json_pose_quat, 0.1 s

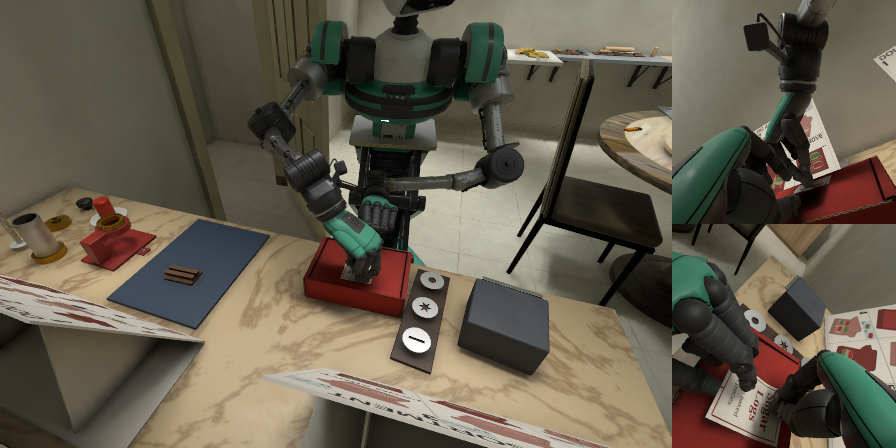R 626 -48 69, 10 -2 -99, 27 96 0, 0, tips 14 49 122, 23 46 124, 6 51 124, -10 43 56, -22 42 51. L 554 -44 82, 85 -5 -53, -53 -16 -83, 7, tips 15 -29 124, 16 -60 125, 7 -43 73, -10 -40 64, -22 -39 58. Base. Camera 1052 -20 512, -78 -13 -61, -16 99 0
{"right": {"position": [0.626, -0.048, 0.069], "rotation": [0.052, 0.137, 0.989, -0.005], "gripper": 0.000, "thumb": [0.014, 0.049, 0.122], "index": [0.023, 0.046, 0.124], "middle": [0.006, 0.051, 0.124], "ring": [-0.010, 0.043, 0.056], "little": [-0.022, 0.042, 0.051]}, "left": {"position": [0.554, -0.044, 0.082], "rotation": [0.298, -0.657, 0.577, -0.382], "gripper": 0.007, "thumb": [0.015, -0.029, 0.124], "index": [0.016, -0.060, 0.125], "middle": [0.007, -0.043, 0.073], "ring": [-0.010, -0.040, 0.064], "little": [-0.022, -0.039, 0.058]}, "base": [0.000, 0.000, 0.000]}

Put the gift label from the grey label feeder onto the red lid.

{"right": {"position": [0.625, -0.053, 0.055], "rotation": [0.048, 0.137, 0.989, -0.013], "thumb": [0.020, 0.079, 0.104], "index": [0.018, 0.033, 0.117], "middle": [0.004, 0.036, 0.115], "little": [-0.022, 0.042, 0.052]}, "left": {"position": [0.545, -0.045, 0.085], "rotation": [0.298, -0.657, 0.578, -0.381], "thumb": [0.015, -0.030, 0.124], "index": [0.016, -0.061, 0.125], "middle": [0.006, -0.043, 0.075], "ring": [-0.010, -0.040, 0.066], "little": [-0.021, -0.039, 0.059]}}
